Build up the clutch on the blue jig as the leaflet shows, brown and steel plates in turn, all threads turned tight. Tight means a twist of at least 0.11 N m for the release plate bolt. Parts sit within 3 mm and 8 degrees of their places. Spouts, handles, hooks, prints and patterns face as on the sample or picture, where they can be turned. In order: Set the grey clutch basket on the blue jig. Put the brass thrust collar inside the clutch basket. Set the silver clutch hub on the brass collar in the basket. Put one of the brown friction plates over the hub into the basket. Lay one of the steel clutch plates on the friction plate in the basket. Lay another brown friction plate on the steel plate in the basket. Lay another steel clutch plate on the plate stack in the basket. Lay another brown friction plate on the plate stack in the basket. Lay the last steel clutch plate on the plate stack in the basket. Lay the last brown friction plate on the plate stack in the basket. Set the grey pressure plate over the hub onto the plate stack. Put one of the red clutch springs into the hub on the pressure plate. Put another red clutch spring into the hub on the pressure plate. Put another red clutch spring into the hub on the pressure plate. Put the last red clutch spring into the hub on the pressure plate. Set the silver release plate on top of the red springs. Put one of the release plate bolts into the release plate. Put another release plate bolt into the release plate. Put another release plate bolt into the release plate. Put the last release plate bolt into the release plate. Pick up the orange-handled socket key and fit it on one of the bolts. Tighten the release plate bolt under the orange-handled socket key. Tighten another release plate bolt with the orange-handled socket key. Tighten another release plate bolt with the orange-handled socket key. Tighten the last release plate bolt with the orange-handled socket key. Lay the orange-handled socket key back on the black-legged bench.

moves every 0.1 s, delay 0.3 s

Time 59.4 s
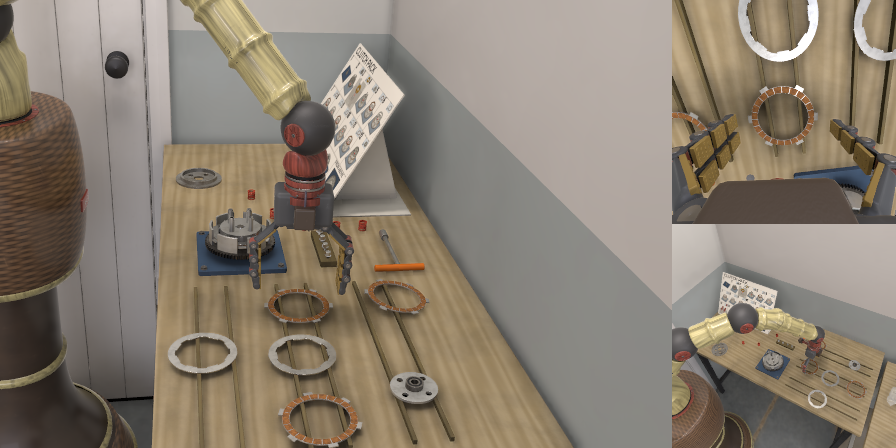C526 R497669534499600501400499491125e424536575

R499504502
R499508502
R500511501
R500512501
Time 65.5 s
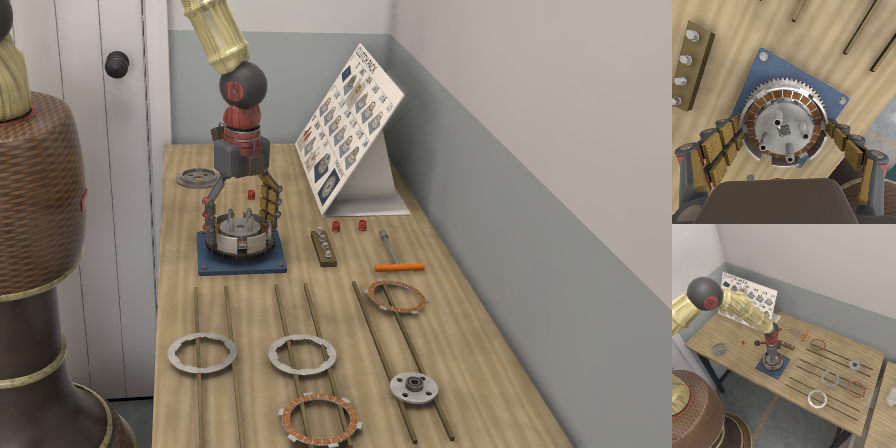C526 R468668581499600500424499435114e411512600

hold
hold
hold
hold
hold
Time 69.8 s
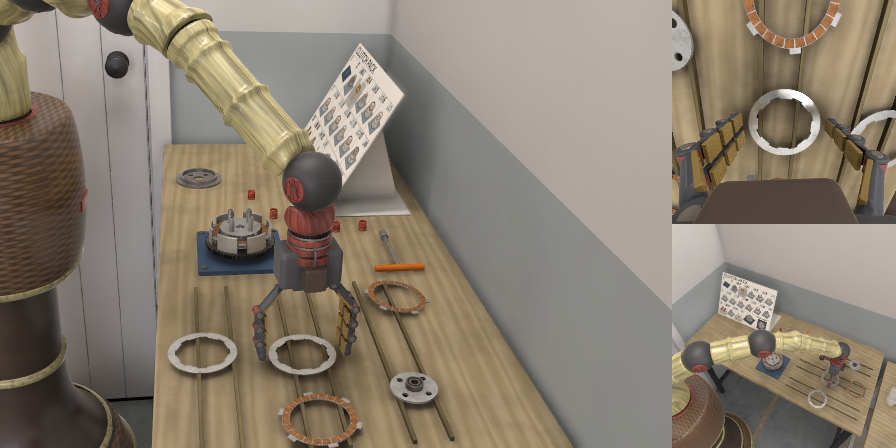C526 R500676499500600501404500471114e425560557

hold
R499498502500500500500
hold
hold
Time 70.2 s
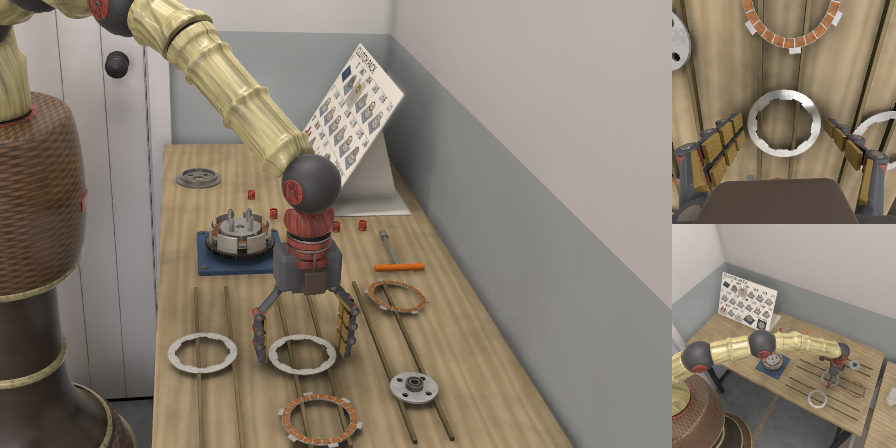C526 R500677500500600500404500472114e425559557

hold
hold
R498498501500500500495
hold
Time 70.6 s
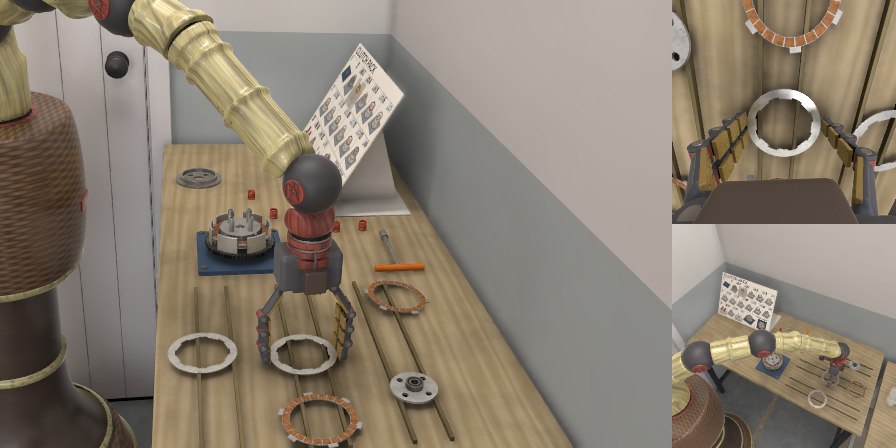C526 R500677500500600500404500472102e425560557

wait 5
R499494501
R498488503
R495481509500499499500
R491476517500498499500
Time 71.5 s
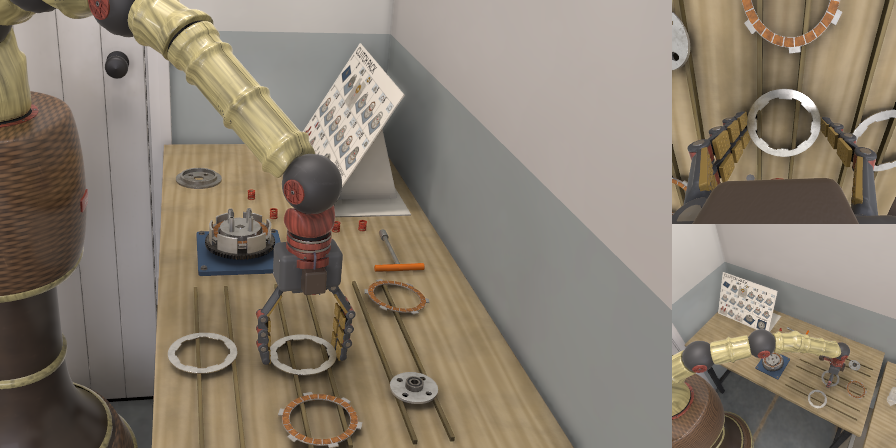C526 R500677500500600500404500472102e425559557

R486473529500496500500
R483471539500495501500
R479473548500494501500
R477475552501493501500
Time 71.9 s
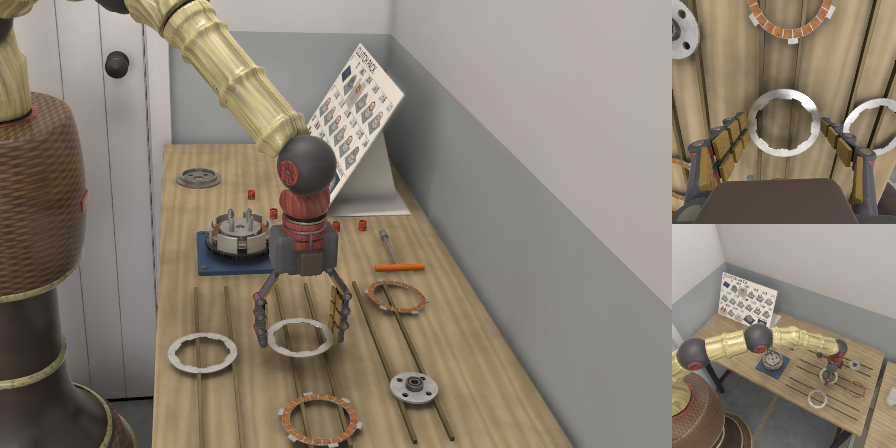C526 R498668506501600500405501469102e423547561

R475477555501493501500
R475477555501493501500
R475477555501493501500
R475477555501493501500
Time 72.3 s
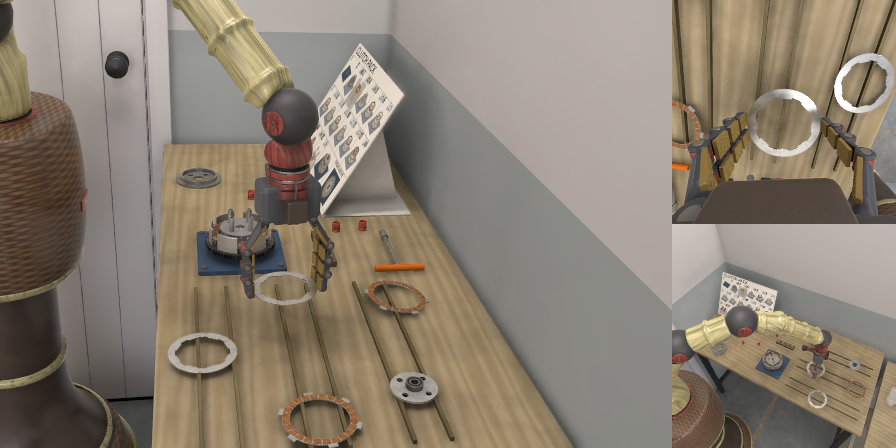C526 R490659527501600500408500460102e417527573

R475478555501493501500
R475481556501493501500
R475485556501493501500
R476490555501493501500
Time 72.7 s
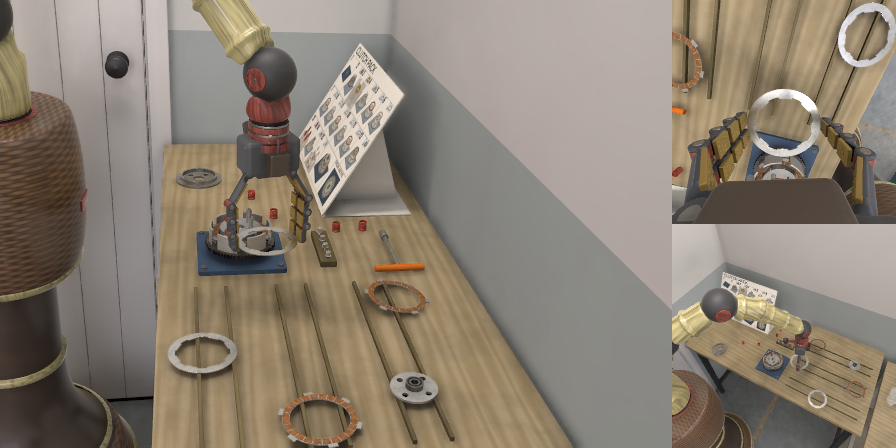C526 R480650550500600499413500451102e409512587

R478497550501493501500
R482506543501494500500
R487516531501496500500
R491522519501498501500
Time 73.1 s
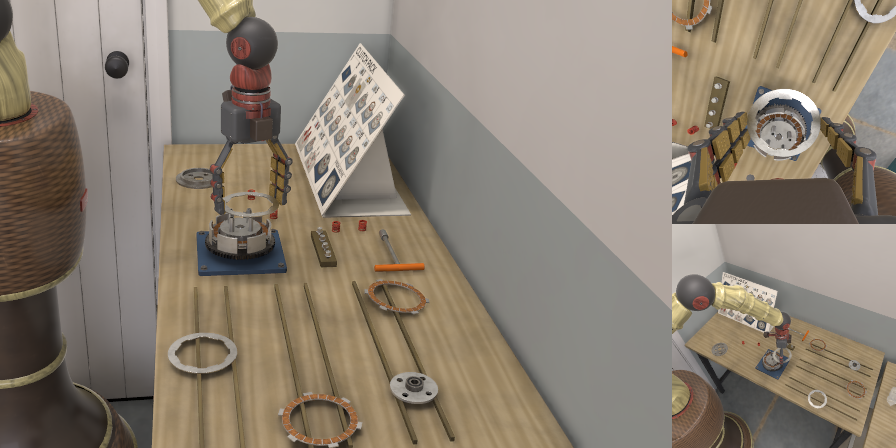C526 R472646572500600499418500442102e402503599

R496524508
R498523503
R499517501
R499509500
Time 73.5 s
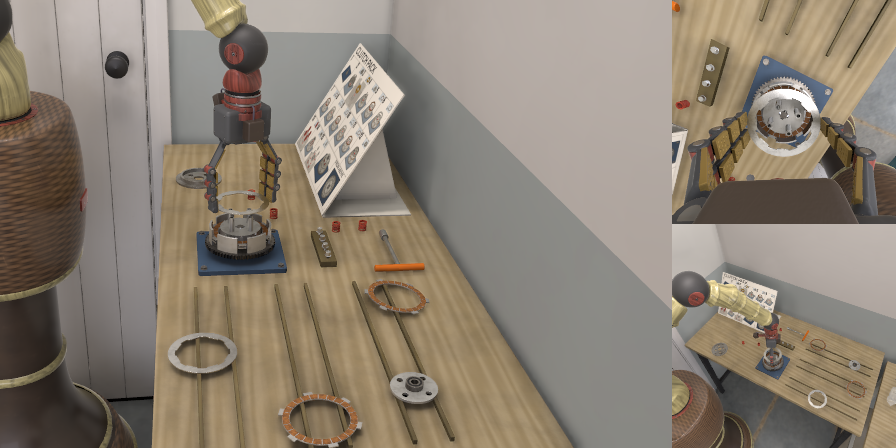C526 R468655582499600500421499439102e404505602

R498503500
hold
hold
hold
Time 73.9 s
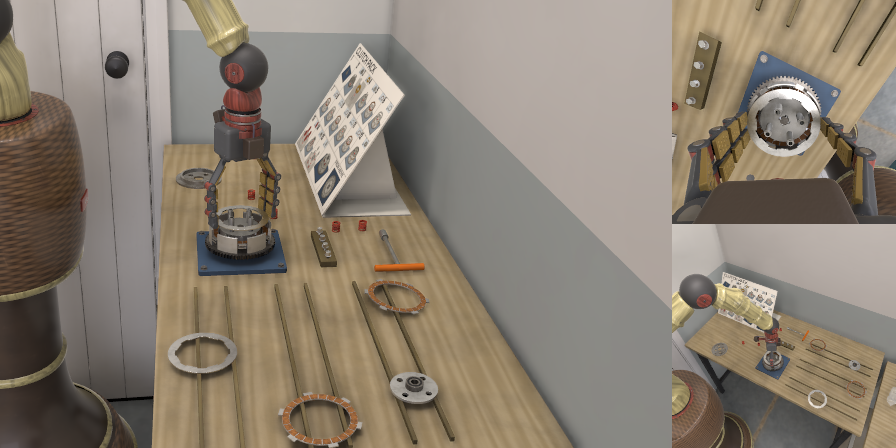C526 R468660582499600501421500439102e407508601

R499499501
R499500501
R499501500
R499502500
hold
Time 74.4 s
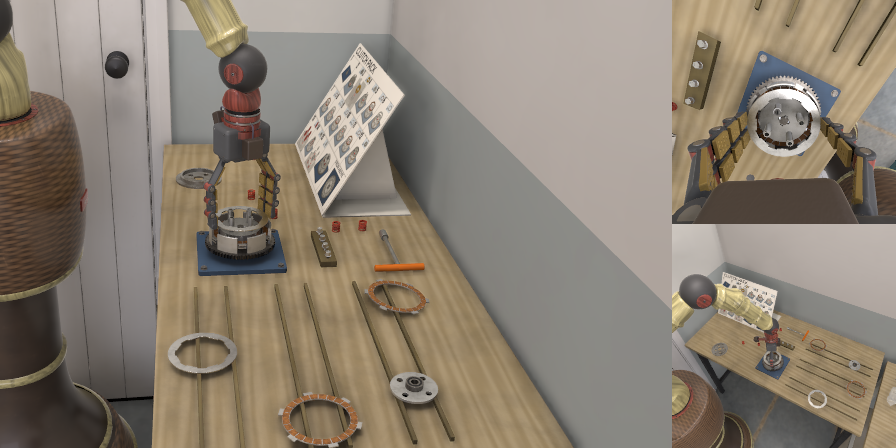C526 R468661582499600501421500439102e407508601

R499500501
hold
hold
hold
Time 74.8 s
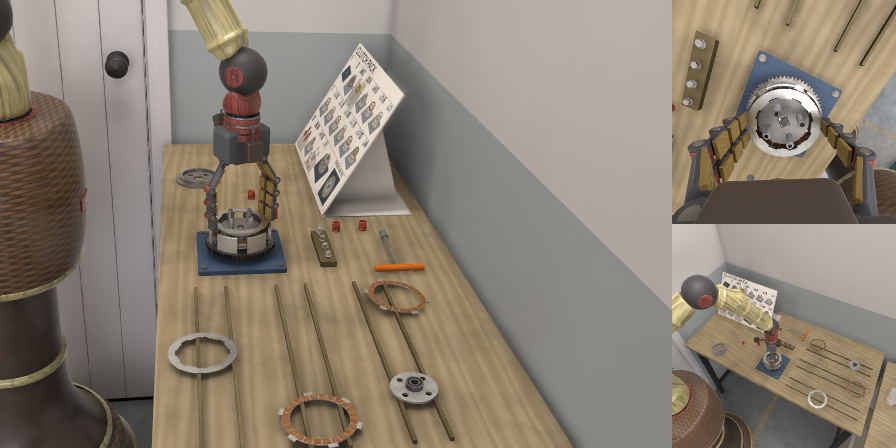C526 R468662582499600501421500439102e408509601

R499499500499500499512
hold
R499498501500500500500
hold
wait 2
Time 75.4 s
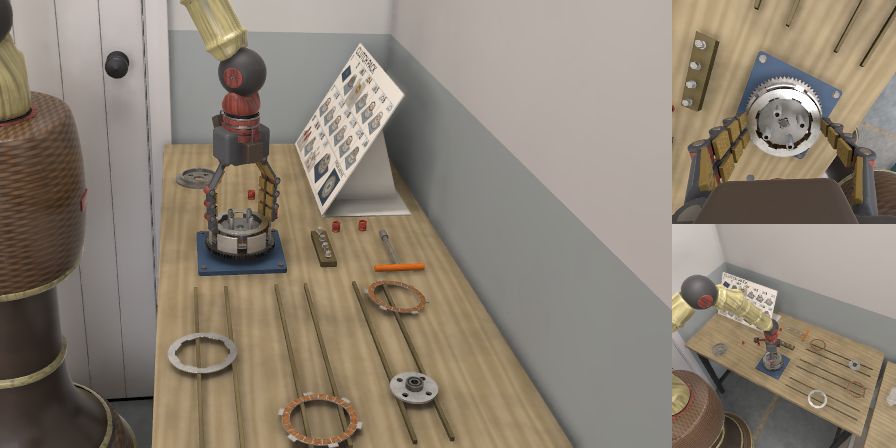C526 R468662582500600500421500439103e408509601

hold
hold
R498495500
R498490500
R499485500
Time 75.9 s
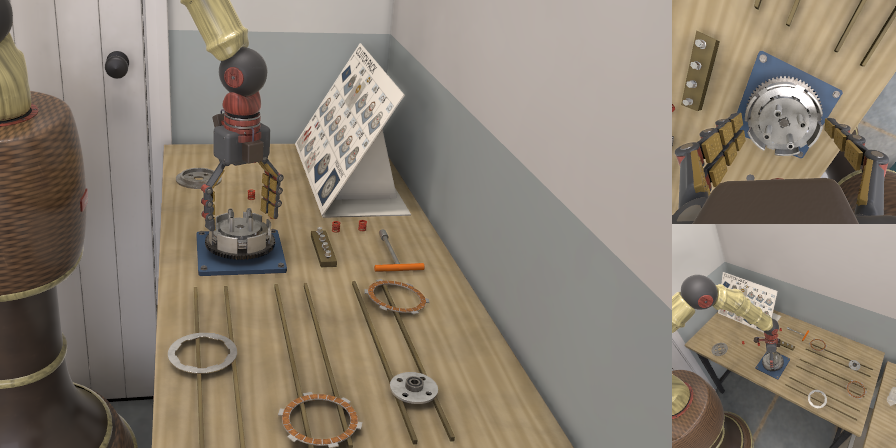C526 R468662582499600500421500439114e408509601

R499483501
R499485501
R500488501
R500492500
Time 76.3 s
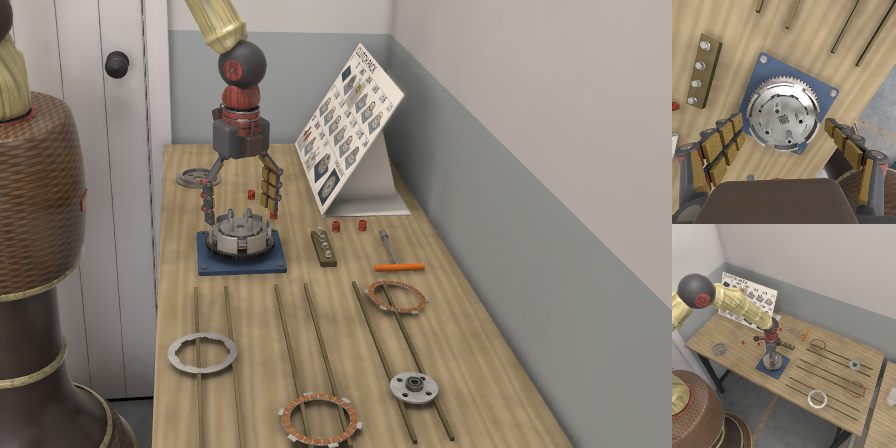C526 R468657582499600500421500439114e405506601

R499496500
hold
hold
hold
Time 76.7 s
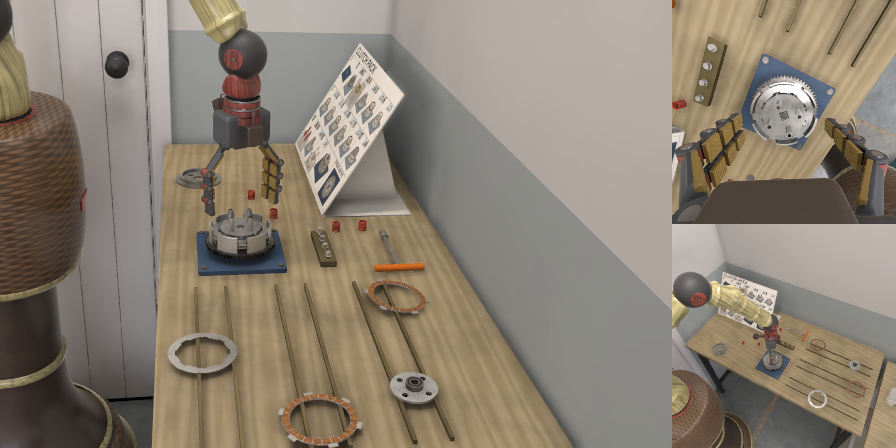C526 R468654582499600500421500439114e404505602

hold
B502494500
B506484500
R500499499 B510471500
B514460499
B518451499
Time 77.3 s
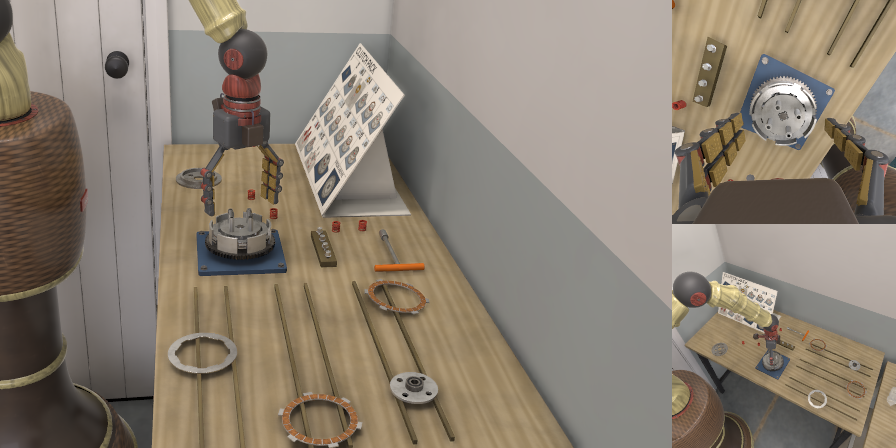C526 R469654580500600500421499439114e405505599

B521444499
B522439500
B523437499
B523437499
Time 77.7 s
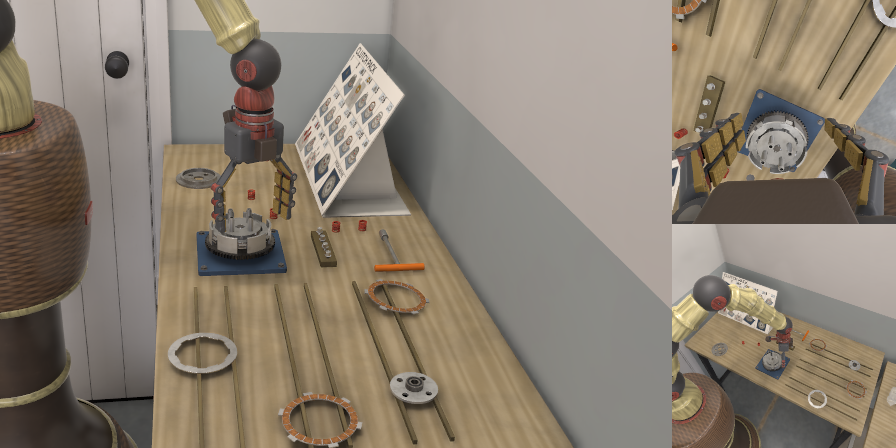C526 R478655560499600500421500439114e414505581

B522440499
B520444500
B517452499
B514461499
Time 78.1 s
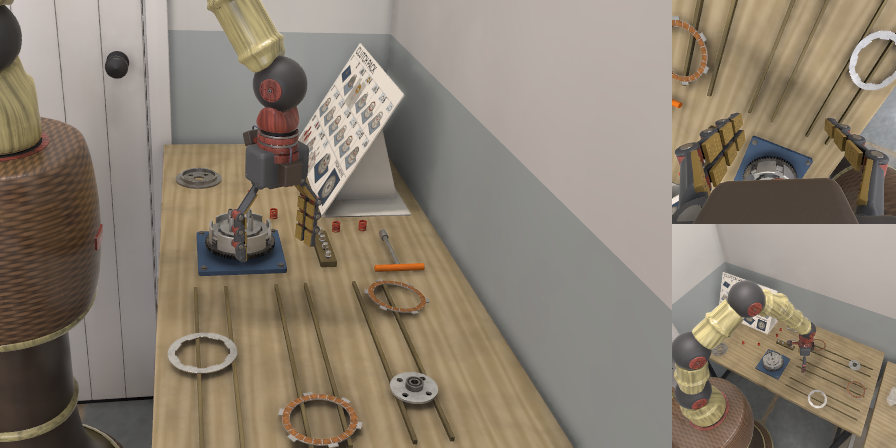C526 R489655535499600500420500439114e425505556

B510472499
B506484500
hold
hold
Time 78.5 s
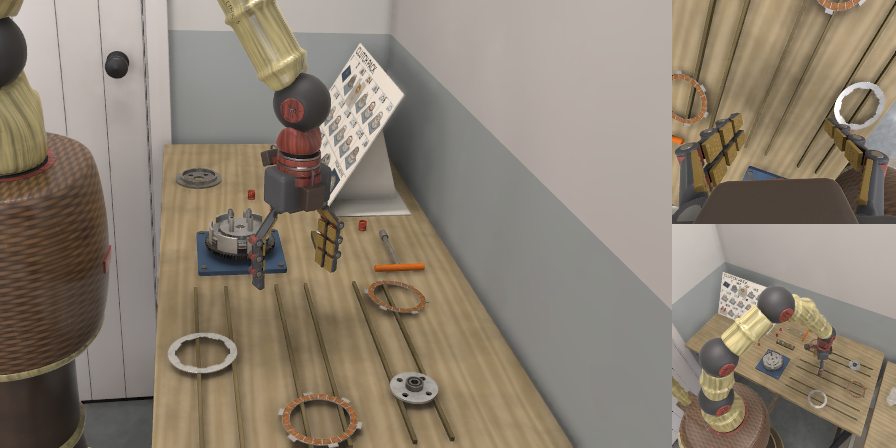C526 R496655518499600500420500440114e432504540

hold
hold
hold
R500497497500501500500
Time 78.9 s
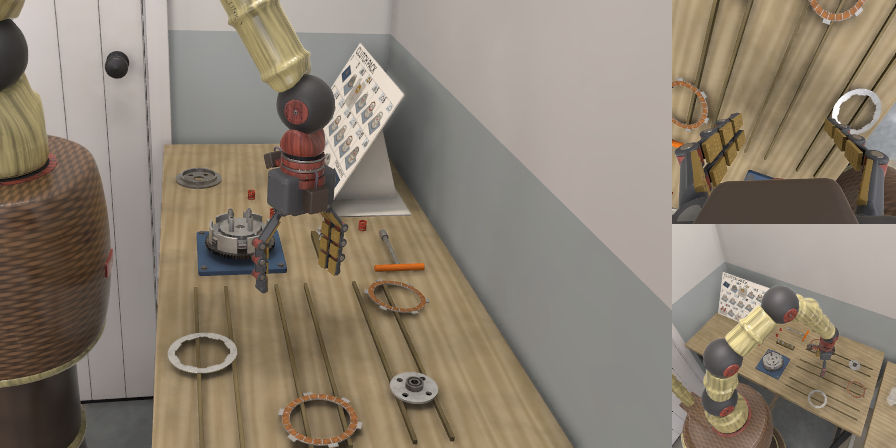C526 R497654518499600500420500439114e433504538

R501496494500503500512
R503497484500507500500
R505501473500512500500
R509507459500518499500
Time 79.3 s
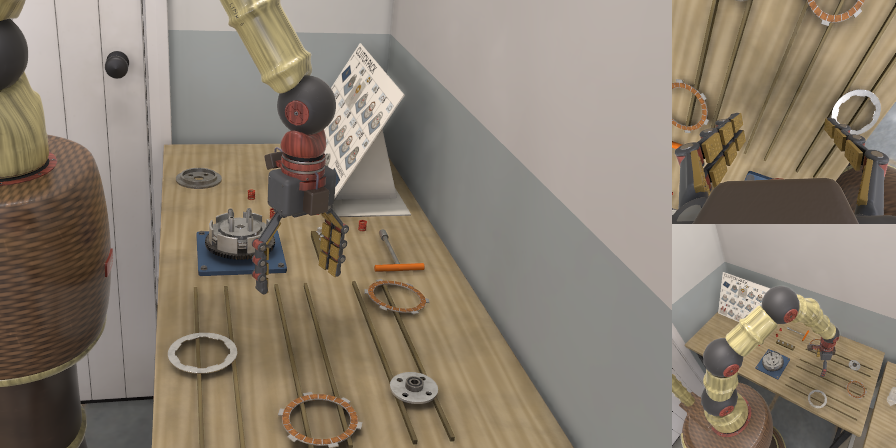C526 R497654516499600500419500441114e433505537

R510513450500522500500
R512516444499524500500
R513516443499525500500
R512517443499525499500
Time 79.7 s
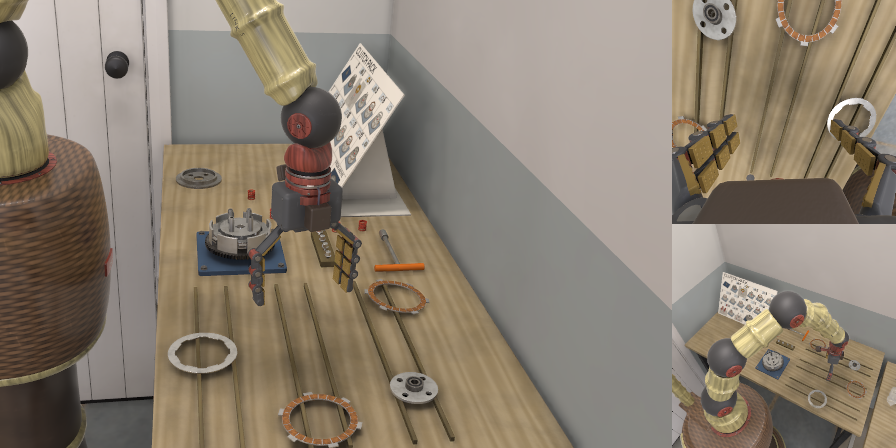C526 R500657501499600501408500462126e436510529

R511517444499525499500
R511514450498522499500
R509511459498519499500
R506508471499513499500
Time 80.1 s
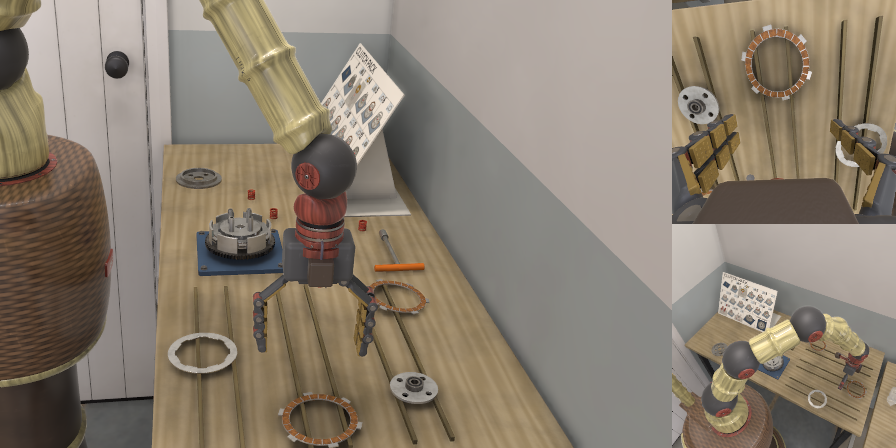C526 R505665477499600501400499497126e441521515

R504504482499508499500
R501501492499504500500
hold
R499498501
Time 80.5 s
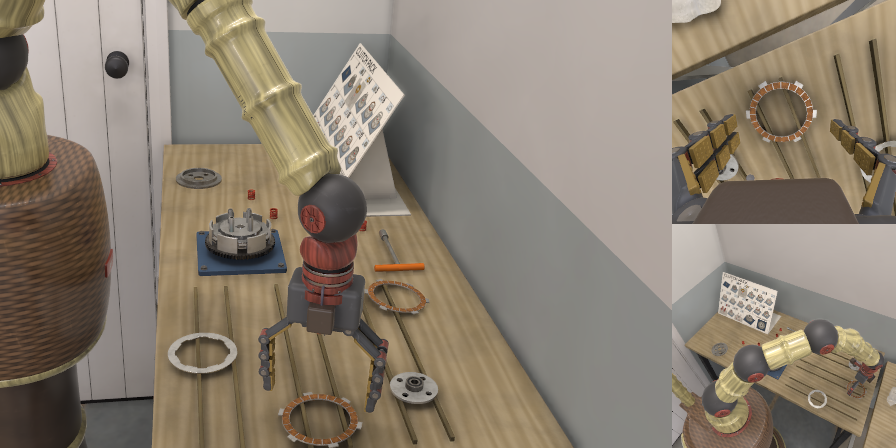C526 R507669463500600501402500517126e443529507

hold
hold
hold
R499500501
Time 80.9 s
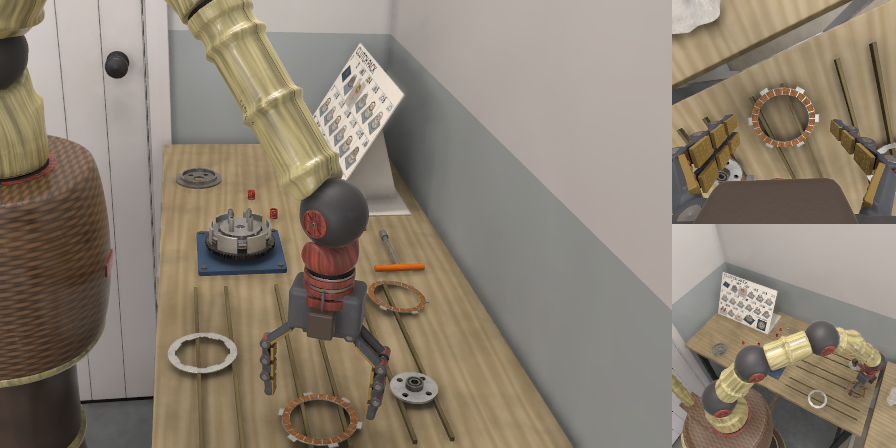C526 R508670462500600500402500519126e444529507

R499503502
R499508502
R500511502
R499512502500499499500
R499511501
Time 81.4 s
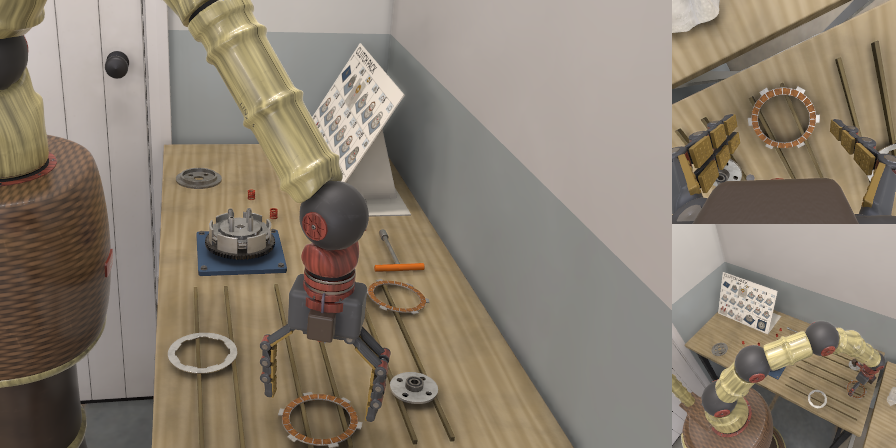C526 R508672462500600500402500519126e444530506

R499508501
R499504501499500500500
R499501501
hold
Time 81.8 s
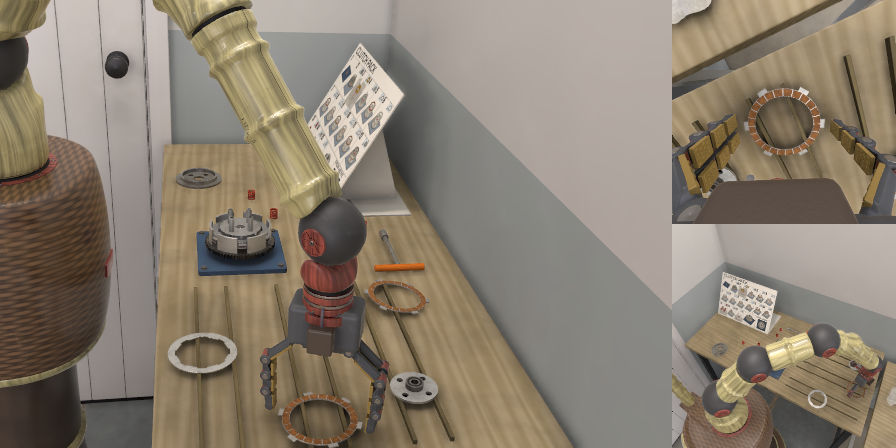C526 R508677463500600500402500518126e446534505

hold
R499498501500500500485
hold
hold
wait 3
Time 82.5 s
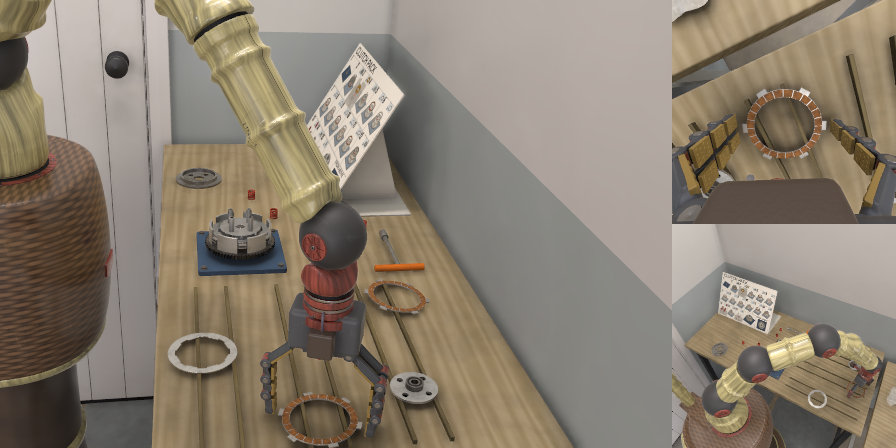C526 R508678463500600500402500518126e446534506

hold
hold
hold
R499498500500500499496
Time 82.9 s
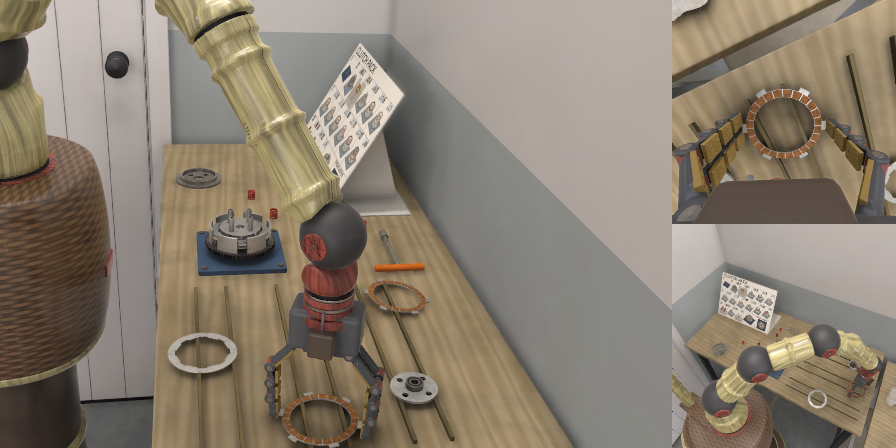C526 R508678463500600500402500518114e446534506

hold
hold
hold
R499498501
hold
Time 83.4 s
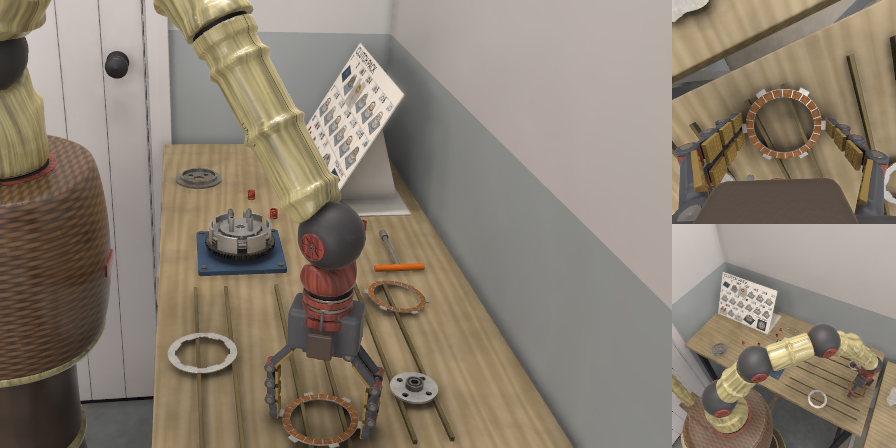C526 R508678463501600500402501518114e446534505

hold
R499493501
R498488503
R495482510500501500500
R491479521
R486478535500501501500
R482479546500502501500
R478483555
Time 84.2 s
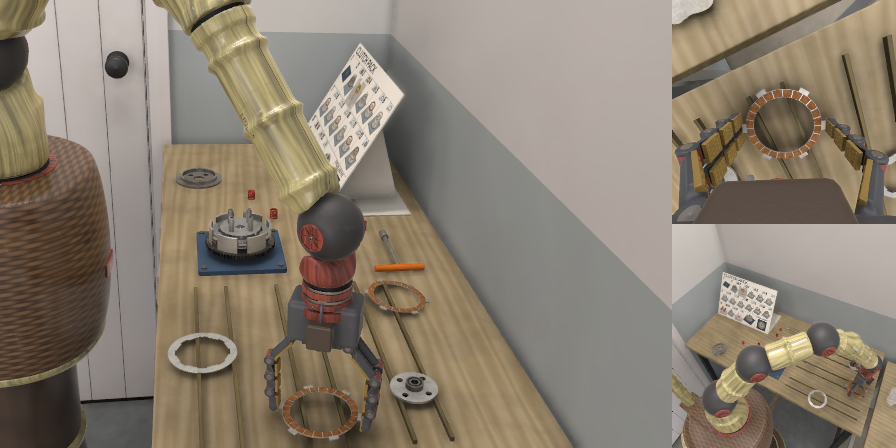C526 R507673465501600500402501519114e443528509

R477486560501502501500
R476488562501502501500
R476487561501503501500
R476487561501503501500
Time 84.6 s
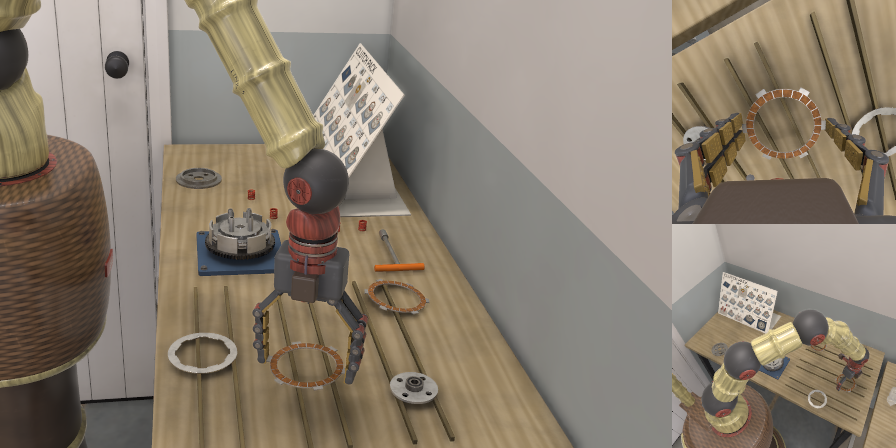C526 R500666485500600499402501521114e439516521

R476487561501502501500
R476488562501502501500
R476487562501502500500
R476487562501503500500
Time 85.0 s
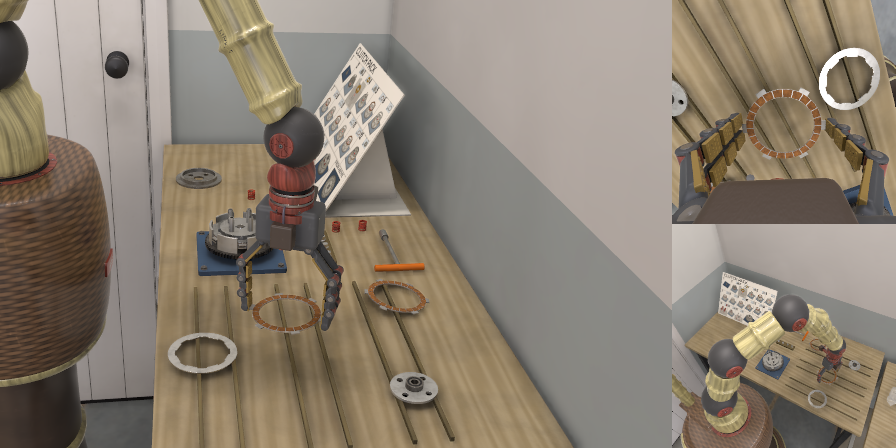C526 R492661510500600499403500525114e432506535

R476487561501503501500
R477487561
R477487561502502501500
R476487561502503501500
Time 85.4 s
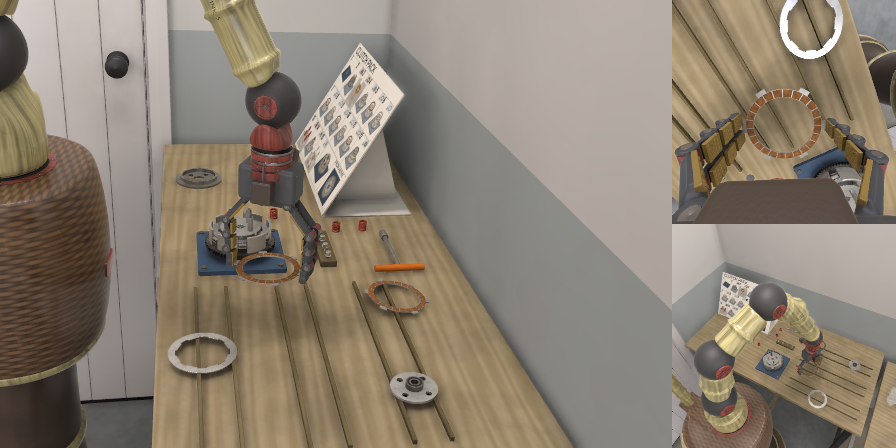C526 R483656536500600499404501528114e425499549

R476488560
R478492555501502501500
R482498548501502501500
R487508535
